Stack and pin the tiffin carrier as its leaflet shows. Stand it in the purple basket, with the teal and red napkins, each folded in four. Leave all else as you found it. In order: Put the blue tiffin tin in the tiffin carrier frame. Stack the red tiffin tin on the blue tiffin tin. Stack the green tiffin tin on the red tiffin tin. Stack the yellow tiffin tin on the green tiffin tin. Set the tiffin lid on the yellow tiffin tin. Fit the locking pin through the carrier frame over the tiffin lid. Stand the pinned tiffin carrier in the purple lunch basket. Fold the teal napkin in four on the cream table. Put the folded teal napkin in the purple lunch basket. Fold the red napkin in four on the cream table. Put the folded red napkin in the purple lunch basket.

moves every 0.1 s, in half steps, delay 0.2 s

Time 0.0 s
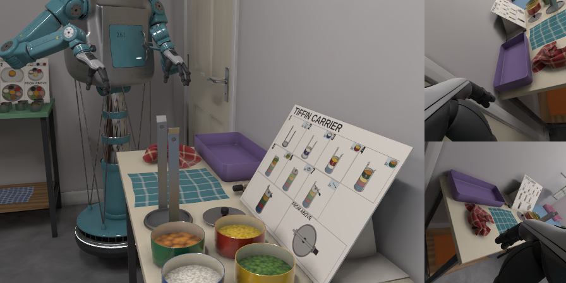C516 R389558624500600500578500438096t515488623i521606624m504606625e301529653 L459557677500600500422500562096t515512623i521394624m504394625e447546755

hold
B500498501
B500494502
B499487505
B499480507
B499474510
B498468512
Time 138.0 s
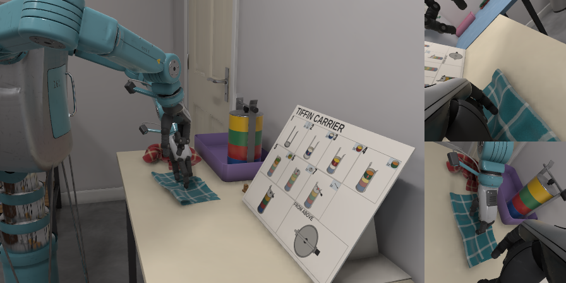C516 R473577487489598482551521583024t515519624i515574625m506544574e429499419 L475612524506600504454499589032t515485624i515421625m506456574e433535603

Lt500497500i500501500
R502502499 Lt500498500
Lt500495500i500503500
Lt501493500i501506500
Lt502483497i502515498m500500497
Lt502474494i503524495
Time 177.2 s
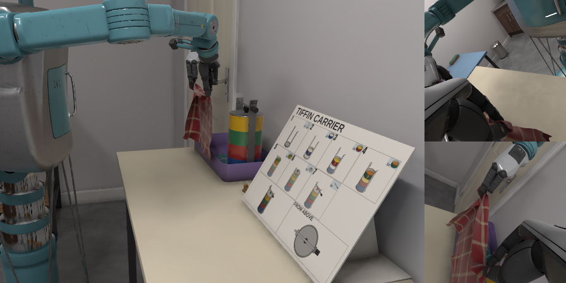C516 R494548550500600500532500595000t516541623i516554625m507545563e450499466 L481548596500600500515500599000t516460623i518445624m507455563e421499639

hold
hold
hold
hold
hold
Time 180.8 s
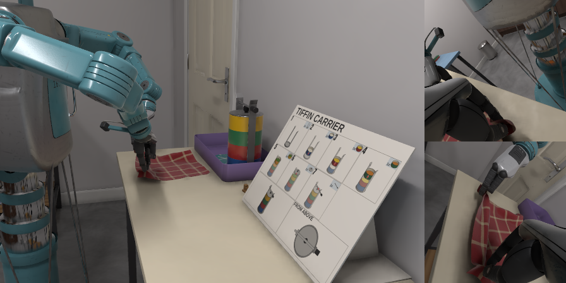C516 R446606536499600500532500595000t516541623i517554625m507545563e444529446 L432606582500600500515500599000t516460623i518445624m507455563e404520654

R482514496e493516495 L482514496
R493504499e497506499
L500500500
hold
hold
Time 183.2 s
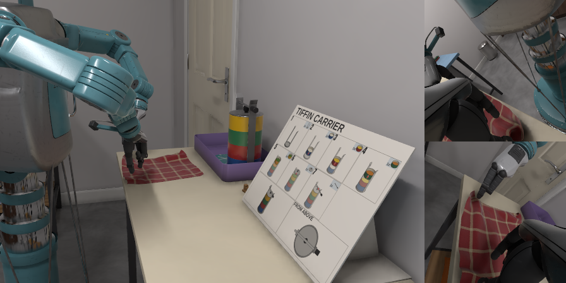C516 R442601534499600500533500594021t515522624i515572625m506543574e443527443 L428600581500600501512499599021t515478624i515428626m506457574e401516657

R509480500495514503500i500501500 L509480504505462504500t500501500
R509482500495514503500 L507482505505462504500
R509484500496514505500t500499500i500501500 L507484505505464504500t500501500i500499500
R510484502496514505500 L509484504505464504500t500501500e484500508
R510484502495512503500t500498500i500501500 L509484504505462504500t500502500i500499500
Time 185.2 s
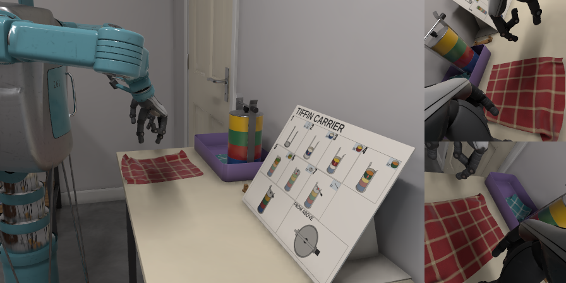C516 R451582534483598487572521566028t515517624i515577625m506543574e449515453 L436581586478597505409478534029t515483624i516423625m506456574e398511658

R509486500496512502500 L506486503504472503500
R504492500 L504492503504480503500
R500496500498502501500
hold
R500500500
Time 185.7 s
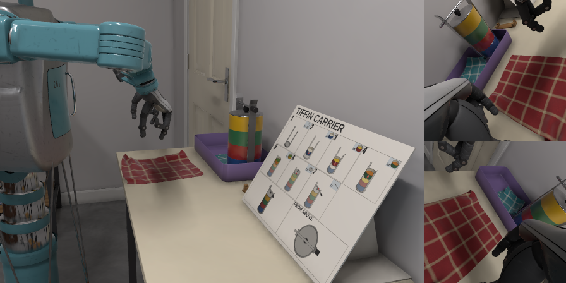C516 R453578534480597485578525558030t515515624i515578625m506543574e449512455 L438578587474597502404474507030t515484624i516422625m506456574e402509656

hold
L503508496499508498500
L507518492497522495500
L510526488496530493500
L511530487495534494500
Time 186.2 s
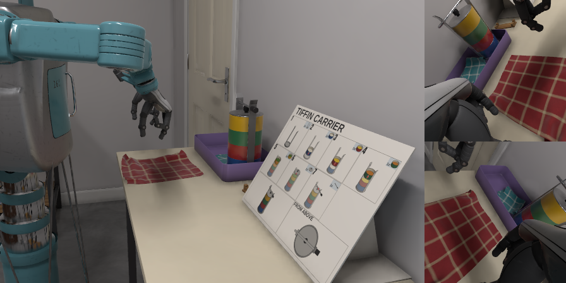C516 R453578534479597485578526557031t515515624i515578625m506543574e449512455 L438579586475597503404475511030t515484624i516422625m506456574e403510656

L513530486495534494500
L514530488495534494500
L511530487495534494500e502506499
L513530486495534491500e505504497
L513528486495534491500
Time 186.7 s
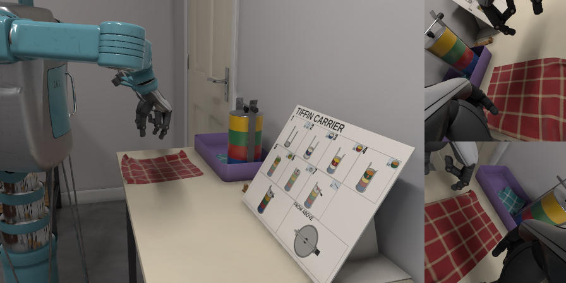C516 R453578534479597485578526557031t515515624i515578625m506543574e449512455 L442587583482598505411481541030t515484624i516422625m506456574e402514656

L511530487495534494500
L511530487495534494500
L513530486495534494500i499501500
L513530486495536494500
L511530487495536494500
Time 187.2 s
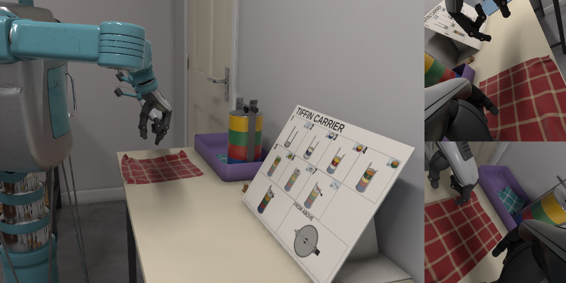C516 R453578534479597485578526557031t515515624i515578625m506543574e449512455 L446595579490599505427489568030t515484624i516422625m506456574e404515655

L511530487495534494500
L511530487495534494500
L512532489496532493500
L511534492496528493500e523508479
L508532494497520495500e515516485
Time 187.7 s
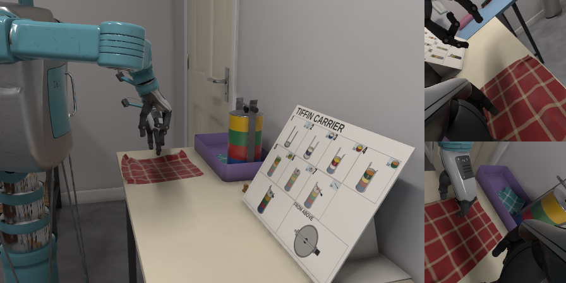C516 R453578534479597485578526557031t515515624i515578625m506543574e449512455 L449604575497600502455497589030t515484624i515423625m506456574e412516649

L503530496498510496500
L502528499
L500526500
L500518500
L500508500
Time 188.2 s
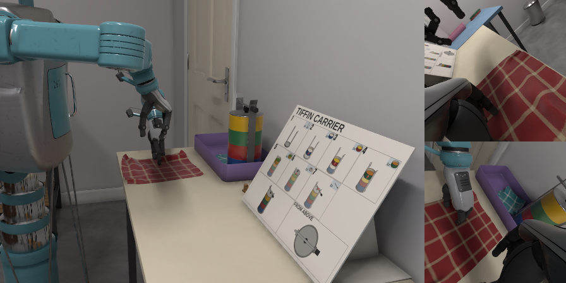C516 R453578534479597485578526557031t515515624i515578625m506543574e449512455 L450611574500600501464499593030t515484624i515423625m506456574e414519646

Li500499500
L499506503501500502500t500499500i500501500
Lt500498500i500502500
Lt500490499i501509499m501500498
Lt501483497i502517497m501500497
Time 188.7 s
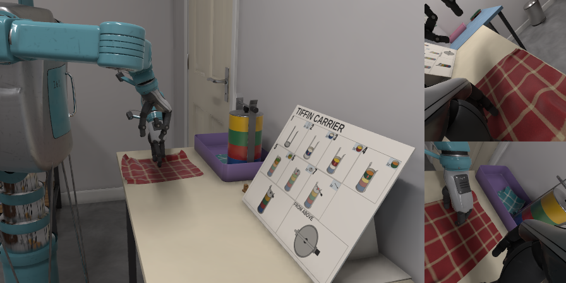C516 R453578534479597485578526557031t515515624i515578625m506543574e449512455 L451612574500600500463500593029t515484624i515424625m506456574e414521646

Lt501480496i502520496m500500497
L498504501t502484497i502515497m500500497
Lt501493499i501506499m500500497
Lt500500501i500499501m500500497
Lt499504502i499496502m500500497
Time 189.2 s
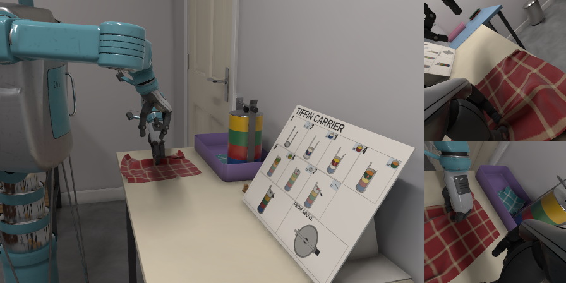C516 R453578534479597485578526557031t515515624i515578625m506543574e449512455 L450613574500600501463499593000t517462621i517445621m506456570e415521646

hold
Lt499506502i498494502m500500501
Lt499509502i498491502m500500502
Lt499511502i498489502m500502505
Lt499510502i499490502
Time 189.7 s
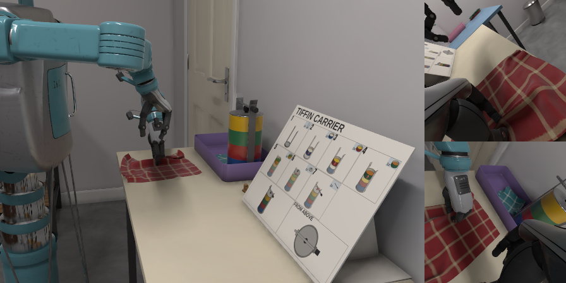C516 R453578534479597485578526557031t515515624i515578625m506543574e449512455 L450613574500600501463499593003t516466623i516441623m506456568e415521646

Lt500508501i500491502m500501503
Lt500506500i500492501m500499502
hold
Lt500497500i499498500m500499502
Lt501487499i501508499m500499499
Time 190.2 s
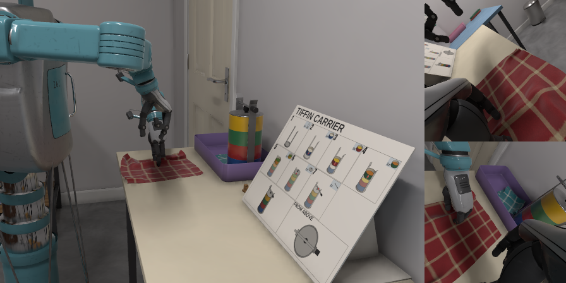C516 R453578534479597485578526557031t515515624i515578625m506543574e449512455 L451612574500600501463500593019t515478624i516431625m507458573e414521646

Lt502480496i502516496m500500497
Lt502479494i503519495
Lt501487496i501512497m500500497
Lt500498500i500501501m500500497
Lt499501501i499498501m500500497
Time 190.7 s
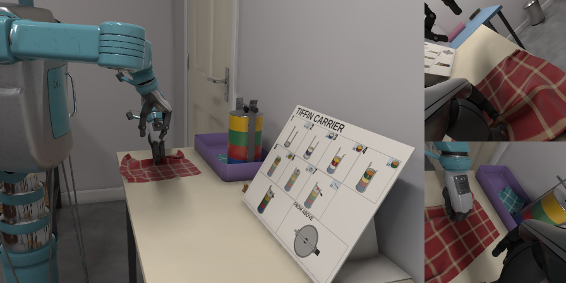C516 R453578534479597485578526557031t515515624i515578625m506543574e449512455 L450613574500600501463499593000t516460621i517445622m507457570e415521646

Lt499502501i499497501m500500497
Li499498501m500500497
Lt500498500i500501500m500500497
Lt500497500i500502500m500500497
Lt501491497i501508497m500499498
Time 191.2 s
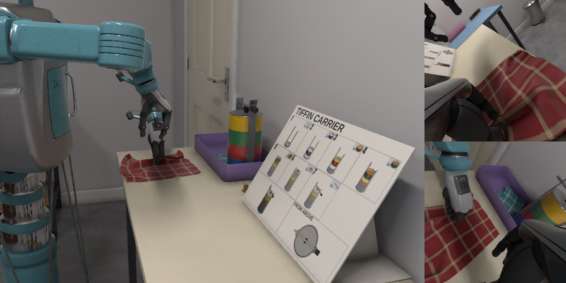C516 R453578534479597485578526557031t515515624i515578625m506543574e449512455 L450613574500600501463499593000t516462622i517444623m507457566e415521646

Lt501488496i502511496
Li502511496m500499499
Lt501488496i502511496
Li502512496
Lt501487495
Li502513495
Lt501486495
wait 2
L499488503e492500506
L500472504i502513495e483498516
L500462504t502486494
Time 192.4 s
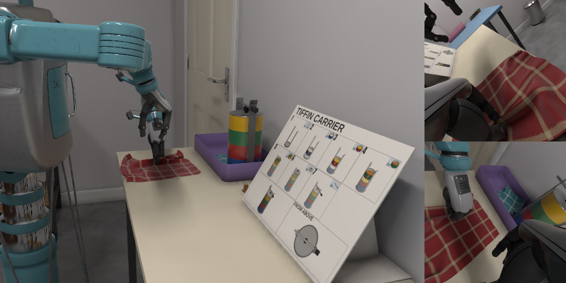C516 R453578534479597485578526557031t515515624i515578625m506543574e449512455 L450613574500600501463499593000t516460623i517446624m507455563e414521646

R500500500 L498458505
L497456504t502485494i503514494
L497458504
L499464503
L500472504
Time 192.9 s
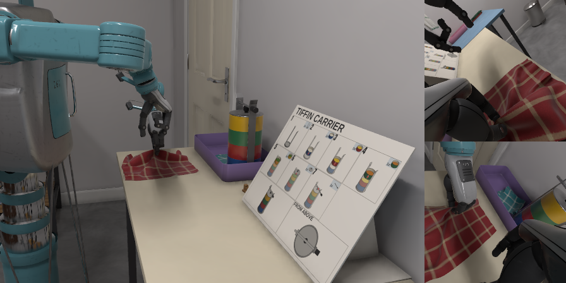C516 R453578534479597485578526557031t515515624i515578625m506543574e449512455 L450602576500600501463499593000t516460623i517446624m507455563e410516651

L499484503
L500494500
hold
hold
hold
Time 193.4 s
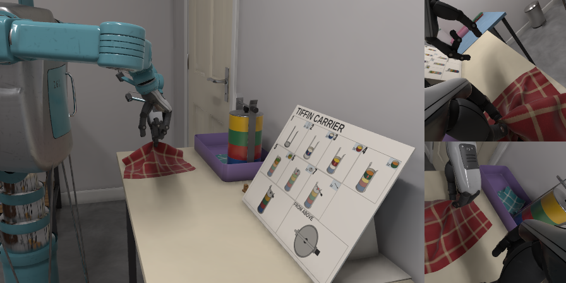C516 R453578534479597485578526557031t515515624i515578625m506543574e449512455 L450597576500600501464499593000t516460623i518446624m507455563e409514652

hold
hold
hold
hold
hold
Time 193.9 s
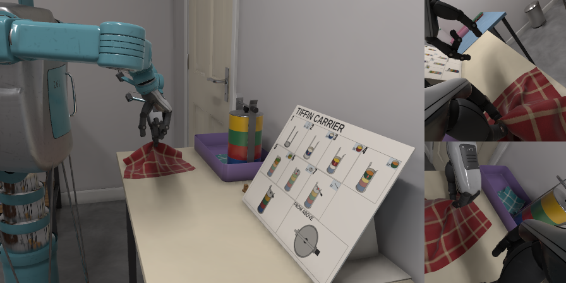C516 R453578534479597485578526557031t515515624i515578625m506543574e449512455 L450597576500600501463499593000t516460623i519446624m507455563e409514652

hold
hold
hold
hold
hold
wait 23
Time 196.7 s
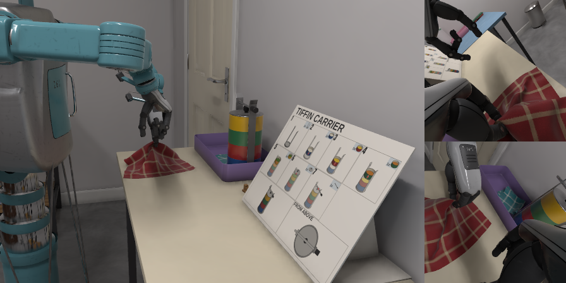C516 R453578534479597485578526557031t515515624i515578625m506543574e449512455 L450597576500600501463499593000t516460623i519446624m507455563e409514652

hold
hold
hold
hold
hold
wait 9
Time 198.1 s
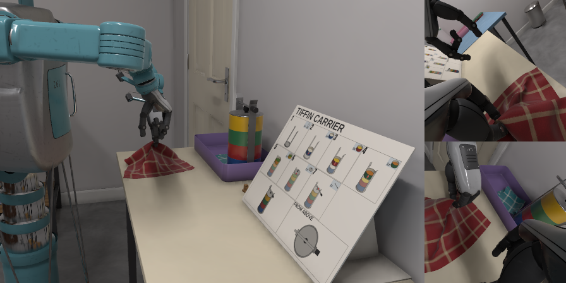C516 R453578534479597485578526557031t515515624i515578625m506543574e449512455 L450597576500600501463499593000t516459623i519446624m507455563e409514652

hold
hold
hold
hold
hold
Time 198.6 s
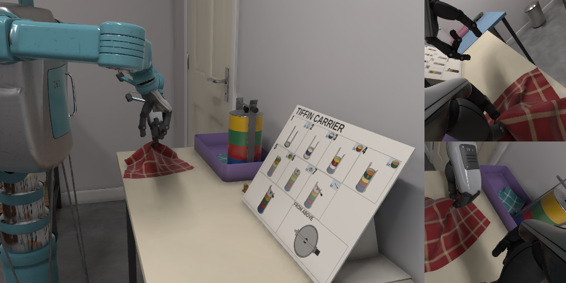C516 R453578534479597485578526557031t515515624i515578625m506543574e449512455 L450597576500600501463499593000t516459623i519446624m507455563e409514652

hold
hold
hold
hold
hold
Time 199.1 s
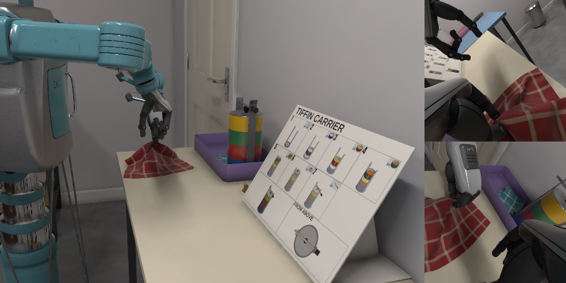C516 R453578534479597485578526557031t515515624i515578625m506543574e449512455 L450597576500600501463499593000t516459623i519446624m507455563e409514652

hold
hold
hold
hold
hold
hold
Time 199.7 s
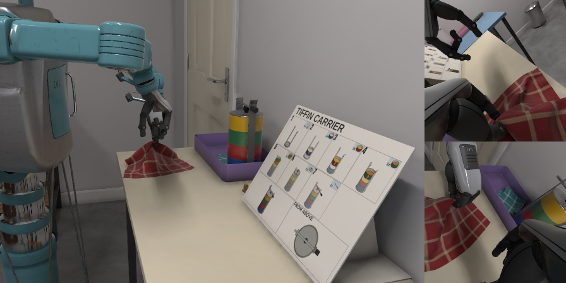C516 R453578534479597485578526557031t515515624i515578625m506543574e449512455 L450597576500600501463499593000t516459623i519446624m507455563e409514652

hold
hold
hold
hold
hold
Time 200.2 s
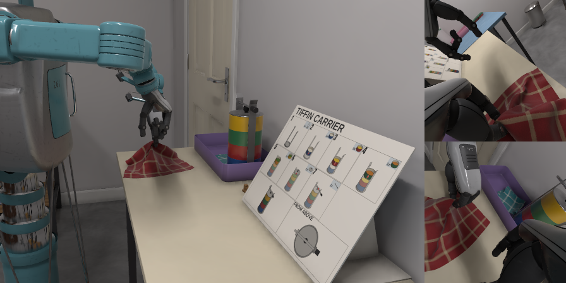C516 R453578534479597485578526557031t515515624i515578625m506543574e449512455 L450597576500600501463499593000t516459623i519446624m507455563e409514652

hold
hold
hold
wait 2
R503520510503502496500
R505542522507504492500i499501500
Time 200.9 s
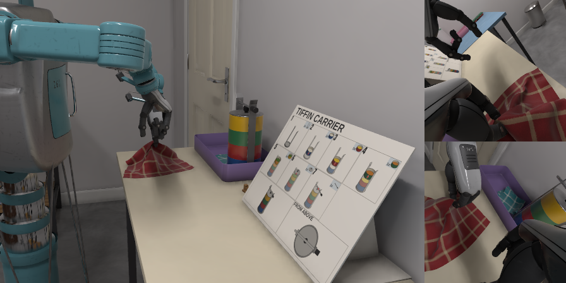C516 R453578534479597485578526557031t515515624i515578625m506543574e449512455 L450597576500600501463499593000t516459623i519446624m507455563e409514652

R504564534509504486500
R506576542511504483500t500499500i500502500
R505584545513506482500e494564535
R507584544513506482500e489566535
R505572536512504485500e486560530
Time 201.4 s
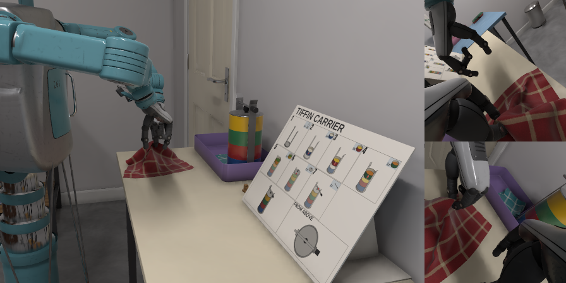C516 R455592542489599492582514556032t515515624i515579625m506543574e449525462 L450597576500600501463499593000t516460623i519446624m507455563e409514652

R502560526510504488500e487548523
R501546515e490534515
R501536506
R501530502
R500526500
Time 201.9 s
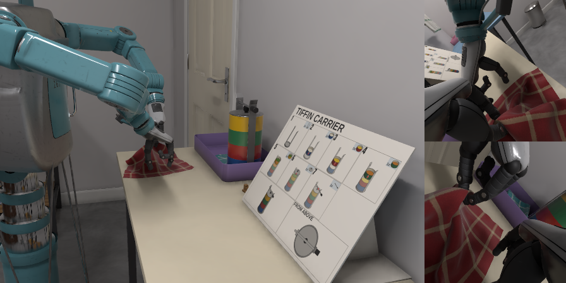C516 R457608550498600499584502554032t515514624i515580625m506543574e447535468 L450597576500600501463499593000t516460623i519446624m507455563e409514652

R500516500
R499508498500500500500
R499508498t500504500i500497500
Rt501511499i501490499m500500498
Rt502519498i502483498m500500497 L500500500
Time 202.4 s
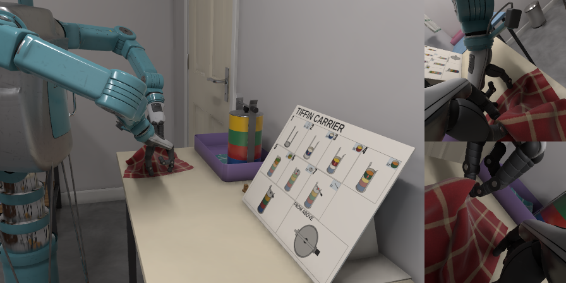C516 R457612550500600500584500554032t515514624i515579625m506543574e445539468 L450597576500600501463499593000t516460623i519446624m507455563e409514652

Rt502517497i502483497m500500497
Rt501514497i501487497m500500497
Rt500505500i500495500m500500497
Rt499499501i499501501m500500497
Rt499496502i499503502
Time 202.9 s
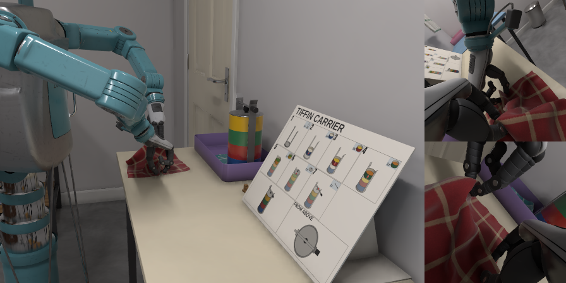C516 R457613550499600500584501554002t517534621i517560622m506543570e445539468 L450597576500600501463499593000t516460623i519446624m507455563e409514652

Rt499492502i499507502m500500502
Rt499489502i499511502m500499504
Rt499488502i499512502
Rt500489502i499511502m500500502
Rt500491501i499509501m500500502
